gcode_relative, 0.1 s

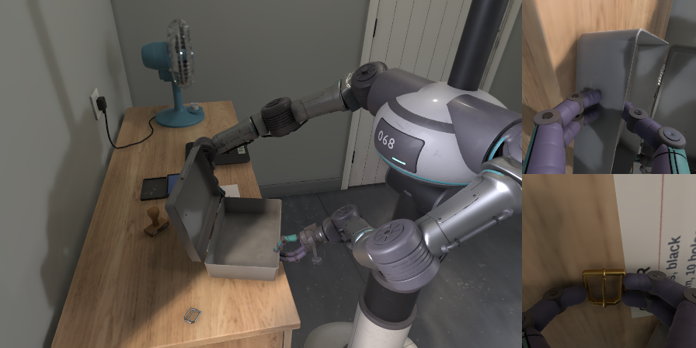R 372 -380 -2, 2 12 -99, -94 34 3, 23, tips 0 -21 83, 8 15 83, -8 13 85. L 298 -90 42, 78 -36 -52, 47 -22 86, 12, tips 0 12 96, 8 -12 97, -8 -12 97. Camera 586 413 642, -36 -75 -55, -90 43 0

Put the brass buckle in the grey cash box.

T1 G91 G1 X-0.3 Y0.2 Z3.7 A0.0 B0.0 C0.0 S7.9
T2 G91 G1 X0.0 Y0.0 Z0.0 A0.0 B0.0 C0.0 S0.2
T2 M100 (thumb) 0.0 0.3 1.0
